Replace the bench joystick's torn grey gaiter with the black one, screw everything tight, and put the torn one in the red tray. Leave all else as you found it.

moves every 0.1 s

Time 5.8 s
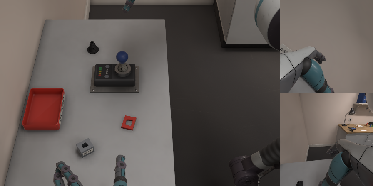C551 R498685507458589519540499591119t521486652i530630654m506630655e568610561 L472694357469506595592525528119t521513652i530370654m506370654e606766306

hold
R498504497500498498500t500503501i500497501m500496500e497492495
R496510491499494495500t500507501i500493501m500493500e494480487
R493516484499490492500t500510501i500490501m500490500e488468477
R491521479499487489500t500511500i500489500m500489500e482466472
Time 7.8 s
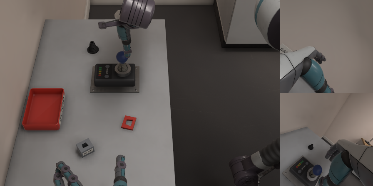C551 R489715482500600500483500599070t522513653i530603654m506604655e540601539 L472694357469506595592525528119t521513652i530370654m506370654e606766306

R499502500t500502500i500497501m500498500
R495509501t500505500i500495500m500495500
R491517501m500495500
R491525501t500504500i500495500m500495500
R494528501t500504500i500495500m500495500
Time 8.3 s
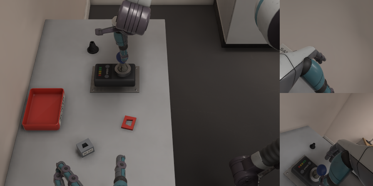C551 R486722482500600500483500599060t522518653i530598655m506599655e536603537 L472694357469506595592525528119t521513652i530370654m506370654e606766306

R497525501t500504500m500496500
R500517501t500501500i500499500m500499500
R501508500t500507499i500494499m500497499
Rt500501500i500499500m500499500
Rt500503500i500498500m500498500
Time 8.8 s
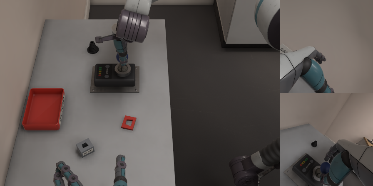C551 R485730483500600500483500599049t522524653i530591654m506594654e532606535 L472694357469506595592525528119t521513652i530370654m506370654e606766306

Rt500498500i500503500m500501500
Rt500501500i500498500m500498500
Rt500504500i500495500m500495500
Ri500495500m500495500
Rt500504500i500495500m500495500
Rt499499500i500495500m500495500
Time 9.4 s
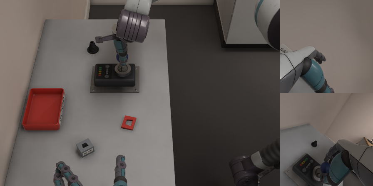C551 R485729482500600500483500599042t522526653i530587655m506588654e532606535 L472694357469506595592525528119t521513652i530370654m506370654e606766306

Ri500495500
Ri500495500m500495500
Ri500499500m500495500
Rm500495500
Ri500501500m500495500
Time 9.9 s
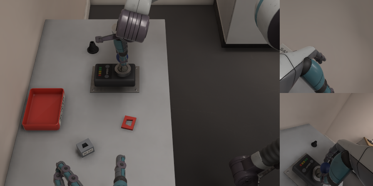C551 R485729483500600500483500599038t521524653i530584655m506581654e532606535 L472694357469506595592525528119t521513652i530370654m506370654e606766306

Rm500495500
Rt501508499i500494499m500498499
Rt501519497i500487497m500495498
Rt502529493i500481494m500492496
R500500499500498500500e501503503
R500500499500492500500t502522495i500486496m500493497
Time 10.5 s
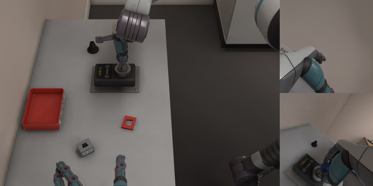C551 R485729483500600500482500598033t521528653i530582655m506580654e532607535 L472694357469506595592525528119t521513652i530370654m506370654e606766306

R500500499500484500500
R500500499500475500500t501524494i499483495m501492497
R501501499500467500500t500528493i499481494m501492497
R501500498499460501500t497530491i499478493m501491496
R501500498499458501500
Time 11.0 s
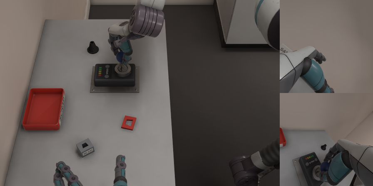C551 R485729483500600501439500579031t526529653i530583655m505579654e541607544 L472694357469506595592525528119t521513652i530370654m506370654e606766306

R501501497499465500500
R502501497499474500500t497529491
R502501498499486500500
hold
hold
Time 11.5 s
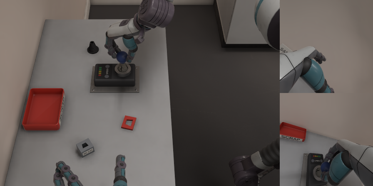C551 R485729482500600500413500550032t521530653i530583655m505581654e553611554 L472694357469506595592525528119t521513652i530370654m506370654e606766306

R502502502499505500500t500520495i499484495m501491497
R501502506499509500500t500506499i500495499m500497499
R499502511500511499500t501500500i500501500m500501500
R497502516500511499500t499500500
R496502521500512499500i499502500m500503500
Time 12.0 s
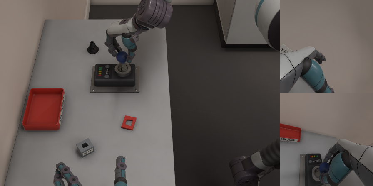C551 R485729485500600500421500561039t524523654i530584655m505581654e552611554 L472694356469506595592525529119t521513652i530370654m506370654e606766306

R493502523501512500500t498504499i500502500
R490502522501512500500t500506499i500504500m500504500
R486502518501511500500t503505499i500507500m500509500
R483502511501512500500t506502500i500509500m500511501
R482501505501512501500t508502500i500506500
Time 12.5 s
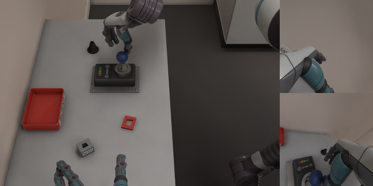C551 R481729495501600500433501575049t514521652i530591655m505590654e553612554 L473694358469506595592525528119t521513652i530370654m506370654e606766306

R483501497501512501500t511501501
R486501490500512500500t513498501m501501500
R492501484500513500500t513493502
R500501481501513500500t511487502
R509501482501512500500t505485502
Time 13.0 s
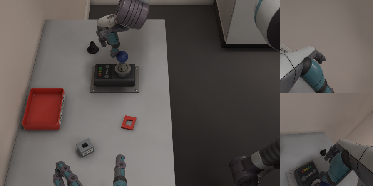C551 R475729491500600499448501585043t527530652i530594655m506594655e541608545 L472694357469506595592525528119t521513652i530370654m506370654e606766306

R515501486501511500500t499486501
R520501493500511500500t496490501
R522500499500511500500t495494500
R521500506500511500500t493497500
R519500512500511499500t492501500
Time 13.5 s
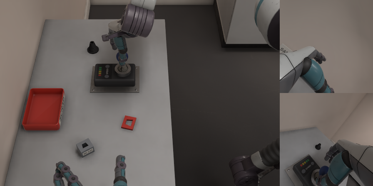C551 R484729487499600500468500595063t529511654i530594655m506594655e538607541 L472694357469506595592525528119t521513652i530370654m506370654e606766306

R513501517500510499500t491506500
R506501520500510499500t491511500e510507512
R498501521501511500500t495514500e506507509
R492501519501511500500t500515499
R486501512501511500500t506514500
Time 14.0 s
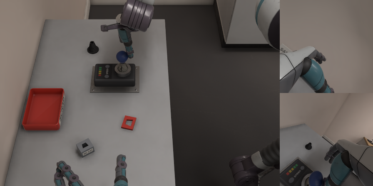C551 R488729496500600500485500599058t511516653i530594655m506594655e542610547 L473694357469506595592526528119t521513652i530370654m506370654e606766306

R482501505501511500500t510511500
R482500497501512500500t511505500
R484501490500512500500t511498501
R490501484500511500500t509492502
R497501481501511500500t506488502
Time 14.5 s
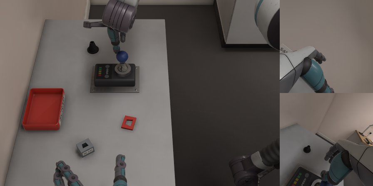C551 R481729494500600499505501600040t525533652i530594655m506594655e535609540 L472694357469506595592525528119t521513652i530370654m506370654e606766306

R506500480501511500500t501486502
R513500482500511500500t496485501
R519500488500510499500t493487501
R523500494500510499500t491490500
R523501502500510499500t490498500
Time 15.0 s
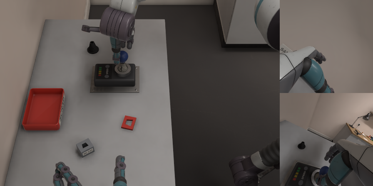C551 R487729486499600500525500597063t530511654i530594655m506594655e530608535 L472694357469506595592525528119t521513652i530370654m506370654e606766306

R521501509500510499500t489505500
R515501515500510499500t490511500
R509501518500511500500t495515500
R500501519500511500500t501517500
R493501517501511499500t507517500
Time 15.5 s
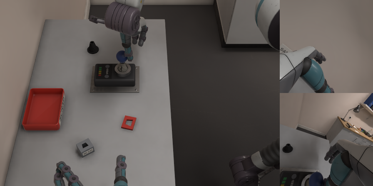C551 R494729492499600499542501591058t509516652i530594655m506594655e536610541 L473694357469506595592525528119t521513652i530370654m506370654e606766306

R486501512501511499500t511512500
R482502505501512500500t512505501e493505497
R481502497500512500500t512498501
R483501490500512500500t509492502
R489501483501511500500t505489502
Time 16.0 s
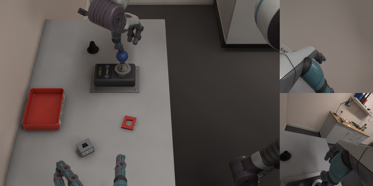C551 R488729495500600499557500582041t523533652i530594655m506594655e533612540 L472694357469506595592525528119t521513652i530370654m506370654e606766306

R495500479501510500500t501488501
R503500479500510500500t497488501
R510500480499511500500t493488501
R517500484499510500500t491492500
R520500489500509499500t490498500
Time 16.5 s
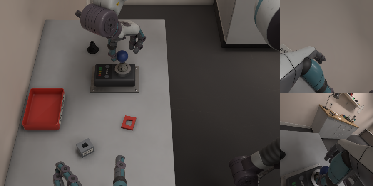C551 R489729484499600500573500568063t530511654i530594655m506594655e528611534 L472694357469506595592525528119t521513652i530370654m506370654e606766306

R515500495500506499500t489506499
Rt489513499
Rt493516499
Rt498516500
Rt502516500
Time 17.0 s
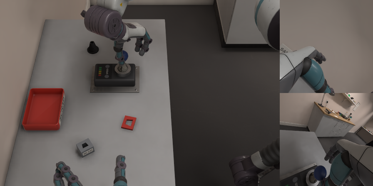C551 R493729483500600500577500564060t513513652i530594655m506594655e528611534 L472694357469506595592525528119t521513652i530370654m506370654e606766306

Rt506515500
Rt508514500
Rt510512500
Rt512512500
Rt513511500
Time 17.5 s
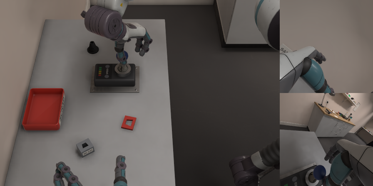C551 R493729482500600500576500564054t513519653i530594655m506594655e528611534 L472694357469506595592525528119t521513652i530370654m506370654e606766306

Rt515511499
R499500504t516512499
R500500505t516512499
R505500505t517512499
R511500505t517513499
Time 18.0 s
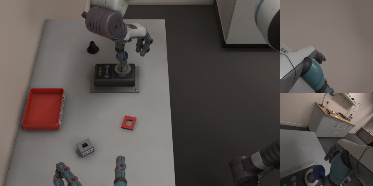C551 R494729482500600500576500565054t516519653i530594655m506594655e528611534 L472694357469506595592525528119t521513652i530370654m506370654e606766306

R518500507t517513499
R523500508t516512499
R510500499t512505499
R487500482t499497500
R467500480t490492501e477500476
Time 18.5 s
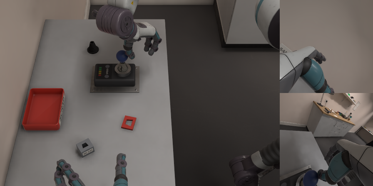C551 R500729482500600500577500564041t533532652i530594655m506594655e529610535 L473694358469506595592526528119t521513652i530370654m506370654e606766306

R458500492t491489502e482505483
R463500508t493488502e492505494
R476501516t496492501
R489500514t498498500
Rt500501500
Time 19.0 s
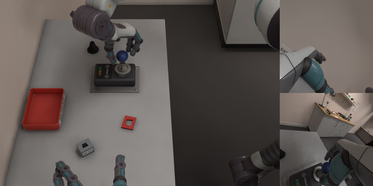C551 R485729483501600500577500564054t520520654i530594655m506594655e525612531 L472694358469506595592525528119t521513652i530370654m506370654e606766306

R499499500
hold
hold
hold
hold
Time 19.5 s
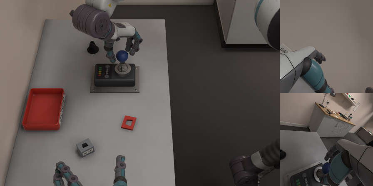C551 R485729483500600500577500564052t521521654i530594655m506594655e525612531 L472694357469506595592525528119t521513652i530370654m506370654e606766306

R500500501
hold
hold
hold
Rt500503500i500498500m500497500
Rt500506500i500495500m500494500
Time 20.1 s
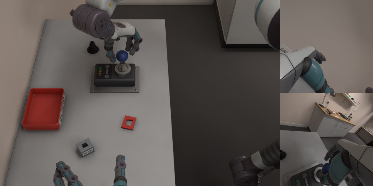C551 R485729483500600500577500564050t521523654i530593655m506592655e525612531 L472694357469506595592525528119t521513652i530370654m506370654e606766306

Ri500495500
Rt500506500i500495500m500494500
Rt500500499i500495500m500494500
Ri500495500m500494500
Ri500495500m500494500
Ri500495500m500500499
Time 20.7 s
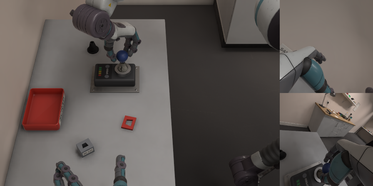C551 R485729483500600500577500564039t521525653i530584655m506583655e525612531 L472694357469506595592525528119t521513652i530370654m506370654e606766306

Ri500495500
Ri500495500
Ri500494500
Ri500494500
Rt500505500i500497499
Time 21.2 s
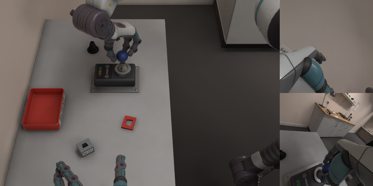C551 R485729483500600500577500564036t521525653i530577655m506584654e525612531 L472694357469506595592525528119t521513652i530370654m506370654e606766306

Rt501509499i500496498m500498500
R500500499500498500500t501512499i500495498
R500500500500491500500m500497499
R500499500500482500500t500511498i499493498
R500499499500471500500t500512498i499492498m500496499
R500500499500462500500i499492497m500497499
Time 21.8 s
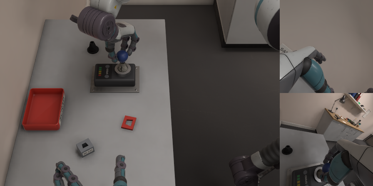C551 R484729483500600500559500581033t522527653i530578655m506583654e525610530 L472694357469506595592525528119t521513652i530370654m506370654e606766306

R501499498500456500500t500514497i500491497m500496499e508493505
R502499498500453500500t500516497i500490497
R503499498500452501500
R503499498500451501500
R504499498500451501500t498517496
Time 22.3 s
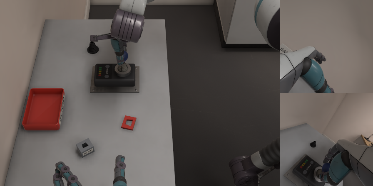C551 R483729482500600500480500598032t524527653i531578655m506583654e532606536 L472694357469506595592525528119t521513652i530370654m506370654e606766306

R504498499500452501500
R505498500499452501500e545510542
R505498500499452500500t496516496i499489496e551517546
R505497500499454501500t499516496
R504499500499459501500
